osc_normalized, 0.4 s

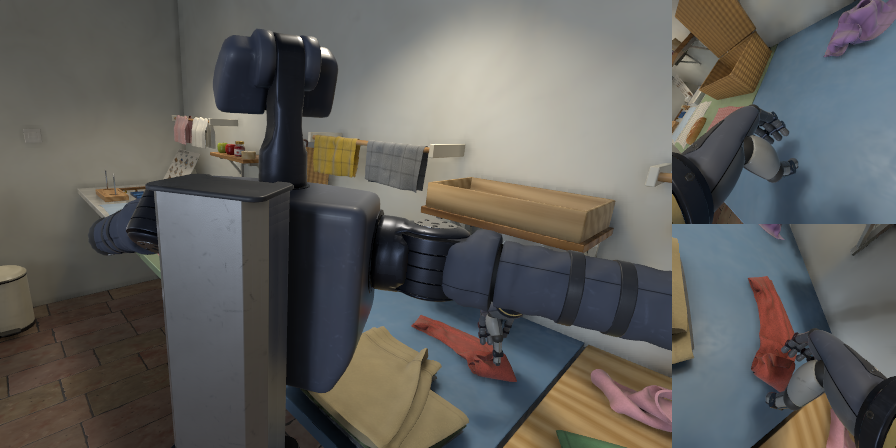R 350 -386 73, -6 -10 -99, 98 16 -8, 70, tips 15 5 124, 21 89 125, 4 90 125, -13 89 122, -28 91 109. L 509 253 97, 4 1 -100, -99 -11 -4, 38, tips 15 -20 124, 21 -73 125, 4 -73 125, -13 -74 121, -28 -76 109. Base. Camera -454 -217 556, 93 24 -27, 27 -96 5

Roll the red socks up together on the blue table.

[-0.065, -0.016, -0.035, 0.098, -0.333, 0.000, -0.47, 0.000, 0.000, 0.000, 0.000, 0.000, 0.000, 0.000, 0.000, 0.000, 0.000, 0.000, 0.000, 0.000, 0.000, 0.000, 0.000, 0.000, 0.000, 0.000, 0.000, 0.000, 0.20, 0.000, 0.000, 0.000, 0.000, 0.000, 0.000, 0.000, 0.000, 0.000, 0.000, 0.000, 0.000, 0.000, 0.000, 0.000, 0.000, 0.000, 0.000]
